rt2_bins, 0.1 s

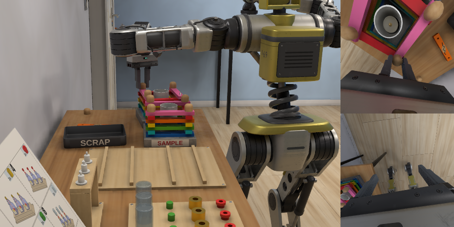R 402 -31 243, 0 0 -100, 0 -100 0, 110. L 295 425 122, 0 0 -100, -36 93 0, 26. Base. Camera -1422 656 509, 94 -19 -28, -19 -98 1

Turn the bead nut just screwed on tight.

0 128 128 128 128 128 128 0 128 128 128 128 128 94 255 128 128 128
